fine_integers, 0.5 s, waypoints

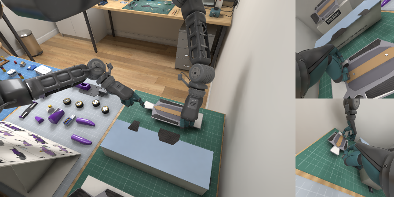R 199 -56 901, 19 -1 -98, 98 -7 19, 0, tips 33 78 95, 29 110 121, 6 40 64, -10 38 58. L 456 -46 882, 1 3 -100, 0 100 3, 12, tips 17 -28 107, 18 -66 108, 6 -43 74, -10 -40 66. Base. Camera 468 -461 1470, -27 62 -74, 92 38 -2
19945,-5577,90055,21950,20381,1963,0,3298,7836,9471,2894,10999,12149,560,4006,6397,-998,3763,5842,45645,-4565,88247,40,31293,398,1160,1748,-2819,10684,1750,-6611,10764,609,-4347,7419,-987,-4025,6612,0,0,0

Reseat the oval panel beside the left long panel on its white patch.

19953,-5606,90053,21934,20359,1994,0,3266,7791,9438,2884,10965,12127,558,4009,6389,-996,3766,5834,45626,-4811,87755,27,31299,382,1051,1778,-2869,10666,1782,-6506,10812,575,-4365,7351,-989,-4025,6622,21,1,-1
